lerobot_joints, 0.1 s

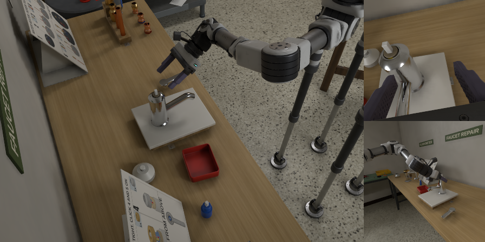R joints -29 103 106 124 142 83 -110, 761 -192 185, 81 4 -58, 5 -100 1, 81. Torso joints 665. Base. Camera 1055 677 1068, -23 -59 -78, -91 41 -4
{"j1.pos": -28.6, "j2.pos": 103.1, "j3.pos": 105.7, "j4.pos": 124.4, "j5.pos": 141.8, "j6.pos": 83.3, "j7.pos": -110.5, "grip.pos": 73, "t1.pos": 665.3, "forward.pos": 0.0, "left.pos": 0.0, "turn_left.pos": 0.0}

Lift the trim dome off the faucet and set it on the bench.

{"j1.pos": -36.6, "j2.pos": 105.6, "j3.pos": 103.1, "j4.pos": 125.6, "j5.pos": 141.3, "j6.pos": 77.4, "j7.pos": -105.6, "grip.pos": 73, "t1.pos": 665.3, "forward.pos": -0.1, "left.pos": 0.1, "turn_left.pos": 0.0}
